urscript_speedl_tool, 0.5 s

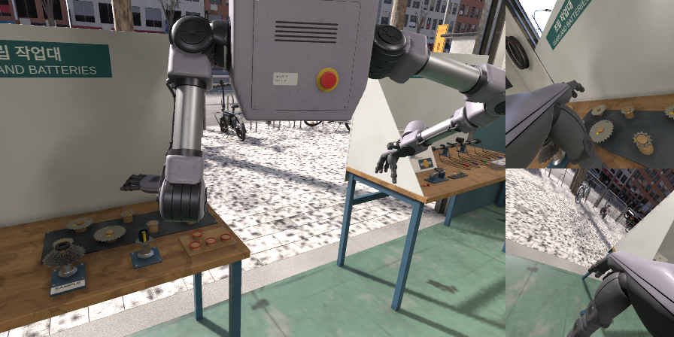R 553 419 1165, 0 100 0, -12 0 99, 96, tips 15 -12 123, 26 105 124, 5 106 125, -16 106 122, -40 102 103. L -352 468 998, -35 88 31, 88 43 -22, 96, tips 15 37 107, 29 -133 104, 5 -133 105, -19 -133 102, -45 -125 81. Base. Camera 666, 1 33 94, 100 -3 0

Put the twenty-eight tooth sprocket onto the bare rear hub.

speedl(in_tool([0.000, 0.000, 0.000, 0.00, 0.00, 0.00]), a=5) # right
rq_move(0) # right
set_thumb([0.000, 0.000, 0.000]) # right
set_index([0.000, 0.000, 0.000]) # right
set_middle([0.000, 0.000, 0.000]) # right
set_ring([0.000, 0.000, 0.000]) # right
set_little([0.000, 0.000, 0.000]) # right
speedl(in_tool([-0.175, 0.079, -0.063, 0.24, -0.07, 0.22]), a=5) # left
rq_move(0) # left
set_thumb([0.000, 0.000, 0.000]) # left
set_index([0.000, 0.000, 0.000]) # left
set_middle([0.000, 0.000, 0.000]) # left
set_ring([0.000, 0.000, 0.000]) # left
set_little([0.000, 0.000, 0.000]) # left
set_base([0.000, 0.000, 0.000])
